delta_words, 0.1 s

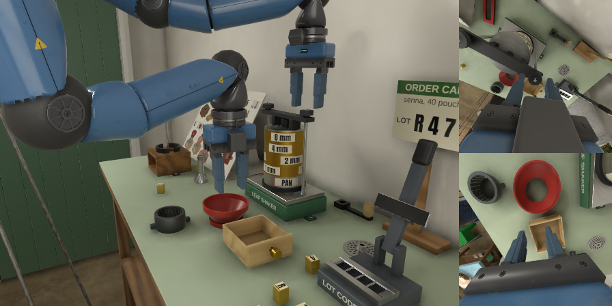R -2 238 626, 0 100 -1, 93 0 38, 38. L 172 87 733, -1 100 0, 74 1 -67, 44. Base. Camera 361, 0 27 96, 100 2 0

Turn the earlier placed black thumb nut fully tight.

R right 0 L down 15 away 1 B500500500
